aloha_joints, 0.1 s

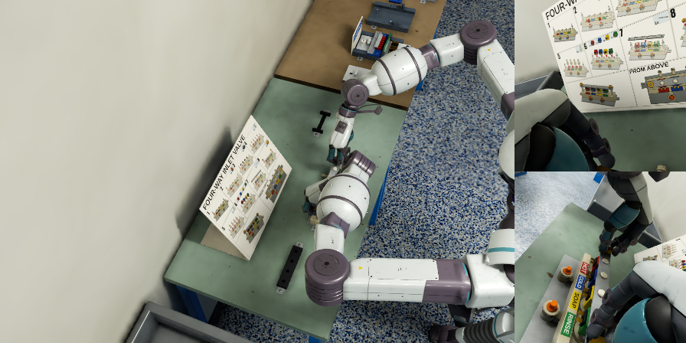R joints 111 61 -105 103 118 -48 -53, 655 -227 105, 1 3 -100, 17 99 3, 13, tips 21 38 153, 34 71 154, 9 72 154. L joints 108 25 -102 113 53 -103 128, 654 9 105, 3 2 -100, -77 -63 -3, 15, tips 23 -37 153, 34 -71 155, 9 -73 154. Torso joints 504. Base. Camera 334 975 1772, 28 -50 -82, -91 -40 -7
[1.892, 0.431, -1.786, 1.965, 0.929, -1.794, 2.227, 0.12, 0.023, -0.037, 0.153, 0.034, -0.071, 0.155, 0.009, -0.073, 0.154, 1.937, 1.063, -1.830, 1.798, 2.061, -0.844, -0.929, 0.11, 0.021, 0.038, 0.153, 0.034, 0.071, 0.154, 0.009, 0.072, 0.154, 0.504, 0.000, 0.000, 0.000]

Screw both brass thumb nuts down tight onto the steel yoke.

[1.921, 0.476, -1.821, 2.017, 0.867, -1.670, 2.079, 0.00, 0.024, -0.067, 0.142, 0.031, -0.054, 0.148, 0.008, -0.059, 0.147, 1.995, 1.104, -1.905, 1.891, 1.865, -0.689, -0.572, 0.00, 0.023, 0.061, 0.145, 0.031, 0.059, 0.150, 0.008, 0.062, 0.149, 0.504, 0.000, 0.000, 0.000]
